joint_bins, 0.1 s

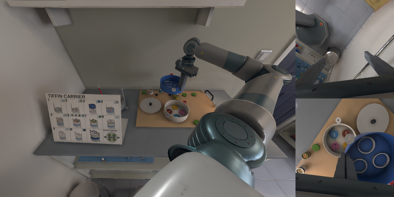R joints 92 101 -77 117 -83 104 -57, 341 -600 1074, -1 0 -100, 96 -27 -1, 2. L joints 61 127 -39 129 120 -99 12, 198 553 1194, 0 0 -100, 0 100 0, 128. Torso joints 730. Base. Head -45 41. Camera 111 -60 1463, 53 -53 -66, -70 -71 0

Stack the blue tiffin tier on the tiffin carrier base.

128 116 131 125 129 132 123 0 128 128 128 128 128 128 128 255 128 128 128 128 128 128
